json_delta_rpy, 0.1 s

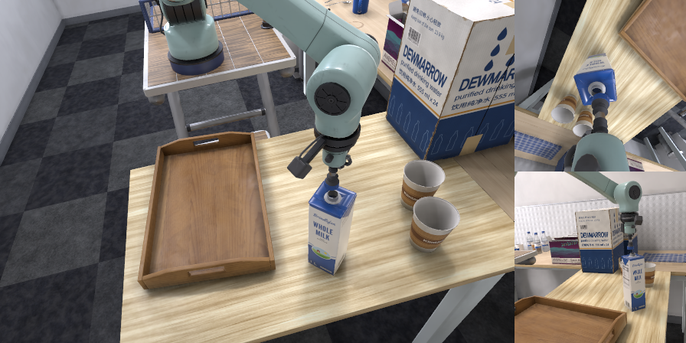R 902 129 262, 0 0 -100, -70 -72 0, 0. Camera 1275 -49 715, -69 9 -71, 22 97 -10

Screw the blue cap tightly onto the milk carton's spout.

{"arm": {"position": {"x": 0.0, "y": 0.2, "z": -0.6}}}
